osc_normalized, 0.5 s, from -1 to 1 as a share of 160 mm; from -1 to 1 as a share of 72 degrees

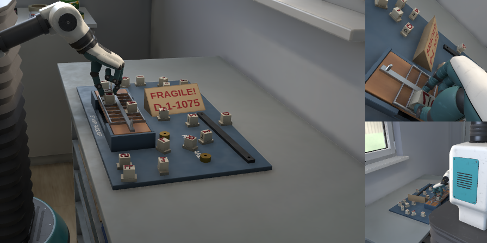R 436 -317 85, 0 0 -100, 99 16 0, 10, tips 15 28 124, 15 61 126, 7 45 62, -10 42 56, -22 42 51. Base. Camera 427 -1546 548, 16 90 -41, 99 -15 5

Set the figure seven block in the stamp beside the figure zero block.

[-0.006, 0.001, -0.013, 0.000, 0.000, 0.000, 0.79, -0.009, -0.100, 0.025, -0.013, 0.094, 0.028, 0.000, 0.000, 0.000, 0.001, -0.006, 0.001, 0.000, 0.000, 0.000, 0.000, 0.000, 0.000]
